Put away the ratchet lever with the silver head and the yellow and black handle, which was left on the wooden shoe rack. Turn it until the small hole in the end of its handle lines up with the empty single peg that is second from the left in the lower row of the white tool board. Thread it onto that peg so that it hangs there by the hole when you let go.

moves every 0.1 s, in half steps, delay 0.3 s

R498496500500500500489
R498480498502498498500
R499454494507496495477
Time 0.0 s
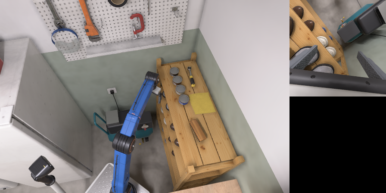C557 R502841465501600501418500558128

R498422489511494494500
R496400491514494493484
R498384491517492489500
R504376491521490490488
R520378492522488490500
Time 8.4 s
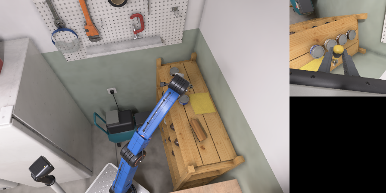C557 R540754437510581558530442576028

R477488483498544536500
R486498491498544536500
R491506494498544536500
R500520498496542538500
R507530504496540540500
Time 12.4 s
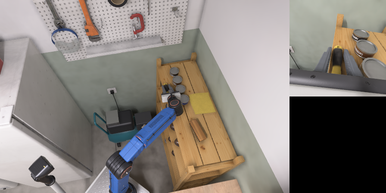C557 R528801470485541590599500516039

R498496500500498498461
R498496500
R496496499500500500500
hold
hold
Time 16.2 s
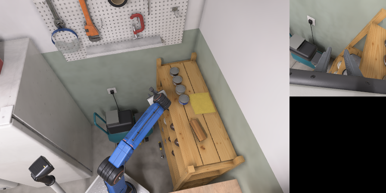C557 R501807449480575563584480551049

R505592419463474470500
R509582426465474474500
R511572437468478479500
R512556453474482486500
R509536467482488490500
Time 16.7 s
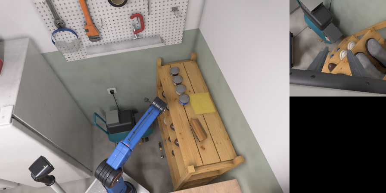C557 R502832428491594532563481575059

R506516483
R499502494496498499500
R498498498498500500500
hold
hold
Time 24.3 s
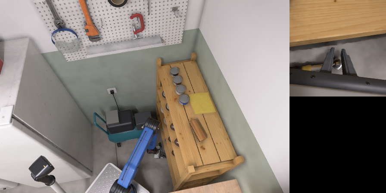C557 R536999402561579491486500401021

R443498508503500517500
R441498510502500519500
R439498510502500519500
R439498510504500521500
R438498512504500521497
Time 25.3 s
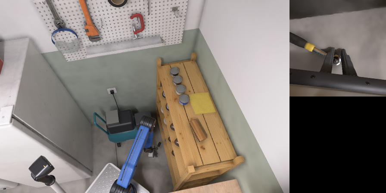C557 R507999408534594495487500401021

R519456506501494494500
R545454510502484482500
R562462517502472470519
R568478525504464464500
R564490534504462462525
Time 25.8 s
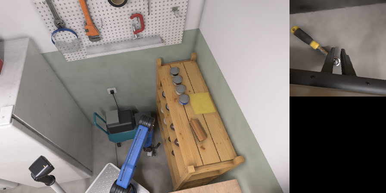C557 R507999410535594498493501400019

R554496542506460460500
R543496550508460461531
R530498553512460462500
R518498559514458462506
R503496562516458464500
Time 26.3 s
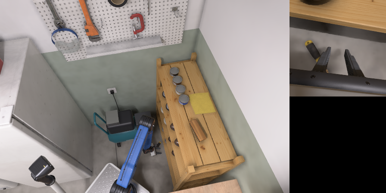C557 R523999419560578518527501404050

R489492561519458467500
R479490553521462470500
R472490543520468474500
R475490533516476481500
R481490523511484488500
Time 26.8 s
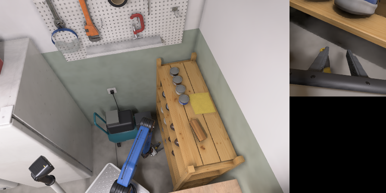C557 R523999434568553551560500420056

R490494510506490493500
hold
R500496500
hold
R500496500
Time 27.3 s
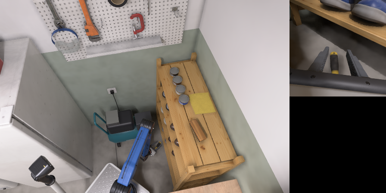C557 R519999439565542563570500428056

hold
hold
R502496500
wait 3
R502510511502498500500
R506524520
R506536518500496500500
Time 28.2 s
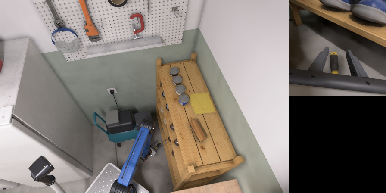C557 R519999439565542563570500428056

R503538513
R501532506
R500524500
R500510500
hold
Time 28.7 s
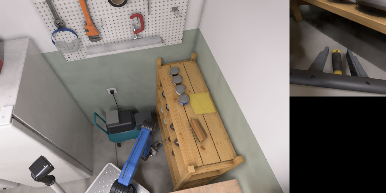C557 R520999443564541565571500430056

R500496500
R500498498500500500460
R500498498500500500460
R500496500500500500460
hold
hold
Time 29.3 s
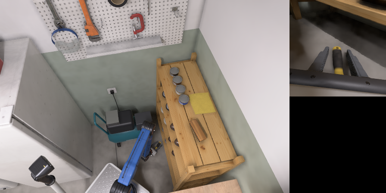C557 R521999443564542565571500430056

hold
hold
R500496500500500500460
R500496500500500500490
R500496500500500500490
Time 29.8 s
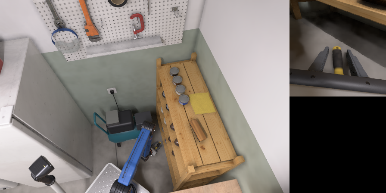C557 R521999443564542565571500430035

R500496500500500500490
R500496500500500500490
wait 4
R500496500500500500500
hold
hold
hold
R493480486493500503500
R488460471485500505500
R485438462478498510500
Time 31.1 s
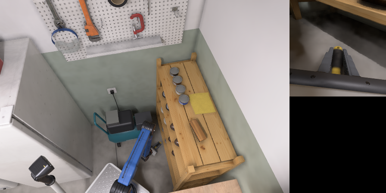C557 R521999443564541565571500430029

R483422455473498511500
R479408455471498512500
R478402459471498512500
R477398462473496513500
R478396467475496511500
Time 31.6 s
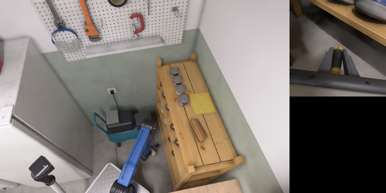C557 R517999434560555558573493432029

R481404475479496510500
R483418482484496509500
R488438489488496508500
R491454494491496506500
R495474497
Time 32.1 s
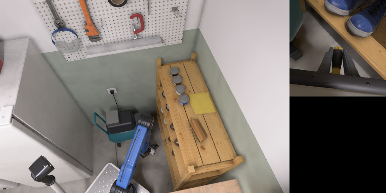C557 R511999426552571547576486437029

R498488498
hold
hold
R497468495493498503500
R493440492489496506500
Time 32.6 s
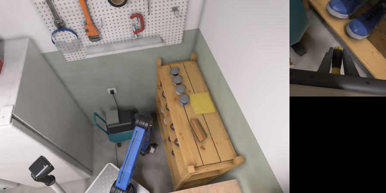C557 R510999425549575545578485439029

R488408491484494507500
R486392491482492508500
R480380498484488509500
R478376506487488512500
R474372515489486512500
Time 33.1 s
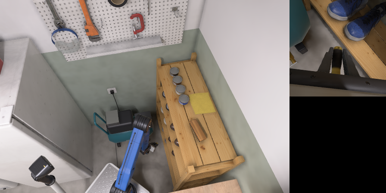C557 R508999423545580540581483443029

R470366524493484515500
R467364532497482516500
R465364540501482516500
R464366544503482515500
R464368546505482515500
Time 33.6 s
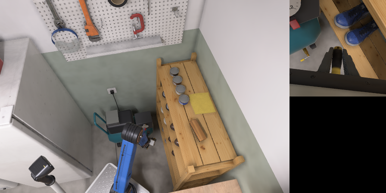C557 R502970427532587538588487455029

R463366547505482513500
R463362547507480514500
R461360547509480514500
R461358547509480514500
R464358544510482512500
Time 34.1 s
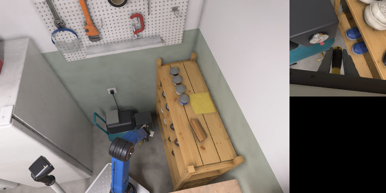C557 R493936438515588545595499470029

R467358540510482510500
R467358540510482510500
R467358538510484510500
R468358536510484510500
R468358534510484510500
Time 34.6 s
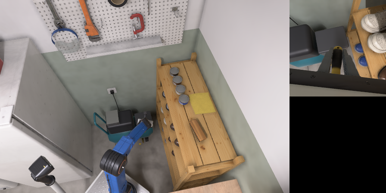C557 R484900449498584554598511486029

R469358532511484508500
R469358532511486508500
R469358532511486506500
R469356530513486507500
R469356528513488507500
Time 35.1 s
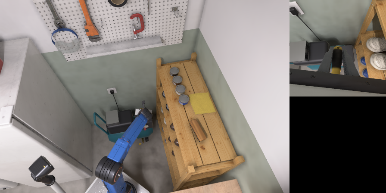C557 R476863458484579560598519501029

R471358529513488505500
R469358530513490505500
R469358528513490505500
R470358526516492503500
R468358526516492501500
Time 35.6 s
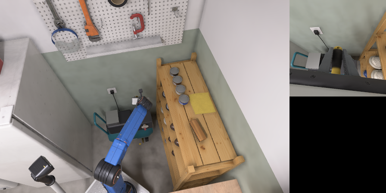C557 R468826466473571565596523515029

R464358527518492502500
R461360529520492500500
R462360527522494501500
R460358524524494501500
R456356523527494500500
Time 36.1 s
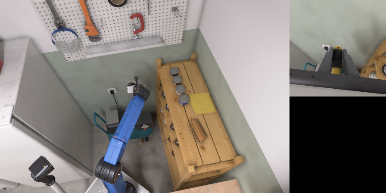C557 R460789473467561572594522525029

R456358523527496498500
R457358522529498498500
R457358522531500498500
R455354519533502499500
R455356519535502499500
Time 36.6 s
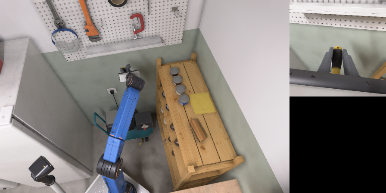C557 R449752480464544582593514533029

R457356520539504500500
R459356520541506500500
R462364516539508500500
R470380516536510502500
R478406510530508502500
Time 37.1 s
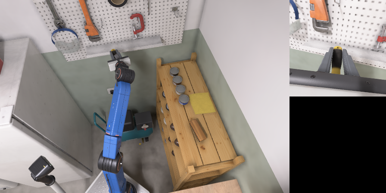C557 R438715486467518593594502534029

R483434505522506503500
R491462502514504501500
R496482501
hold
hold
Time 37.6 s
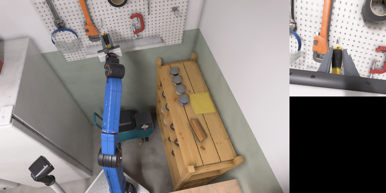C557 R431690489473493596596495527029

hold
hold
hold
R497498495
hold
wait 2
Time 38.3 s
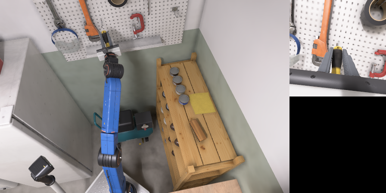C557 R431689489473491596596494526029

R493484494498498498500
R485474493499496496500
R487468505501494496500
R490468518500494498500
R494472527500492498500
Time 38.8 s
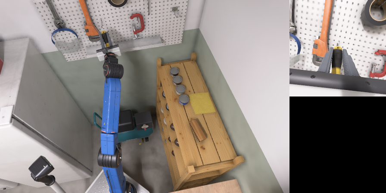C557 R430688489472492596596493527029

R493474525501494496500
R493482521
R492488517502498500500
R496496509502498500500
R498504508
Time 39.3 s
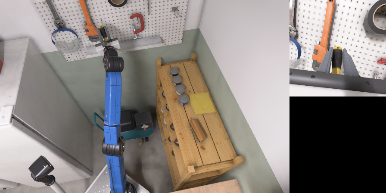C557 R429682494468493594594491532029

R498504502
R497508504
R498508502
R499508504
R498502500
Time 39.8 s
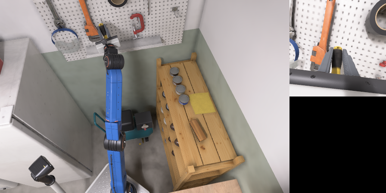C557 R428683497467492594594491533029

hold
hold
hold
R496504501504498499500
R497512504511496498500
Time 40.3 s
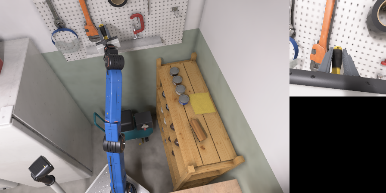C557 R428684498467492594594491532029

R499514504516494499500
R499512504518494500500
R499510504521494498500
R497508504521494496500
R499506506521494496500
R499504506521494498500
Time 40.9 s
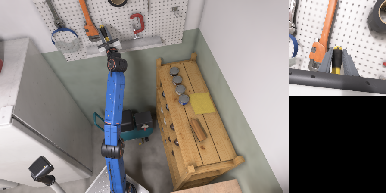C557 R427688500463480590593486535029

R499504506519496498500
R496506507517498497500
R496506507516500499500
R498506510518500502500
R498506510520500502500
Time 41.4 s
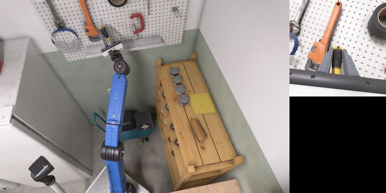C557 R427689501457462582590476536029

R498506512520502502500
R497506514522502503500
R497504514522502501500
R497502516524500501500
R497500516526500501500
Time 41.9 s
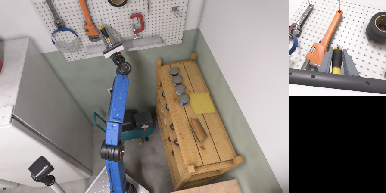C557 R427690502458445572591472532029

R497498514528500504500
R496498511528500504500
R496498507523502507500
R497498505518502514500
R495496503508504522500
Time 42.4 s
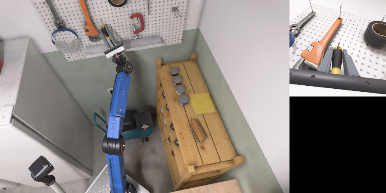C557 R427691506459428556591467524029

R496496501500504529500
R497496495496504530500
R497496495496504528500
R496496497497502522500
R498496498497500514500
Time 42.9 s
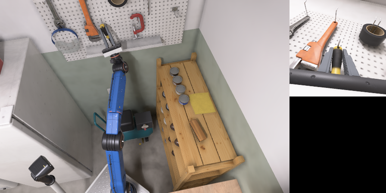C557 R426691507475417550597482519029

R499496496498500508500
hold
hold
R498496498500500498525
hold
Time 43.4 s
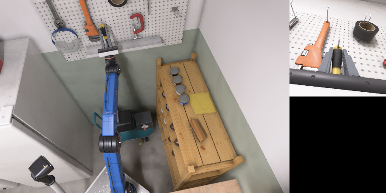C557 R426691507489415552598498517029

hold
hold
R501496496
hold
hold
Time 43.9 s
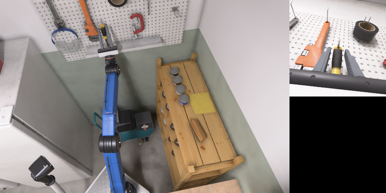C557 R426691507488415552598497517054

hold
R499496494
R503498478
R506500460
R510500443
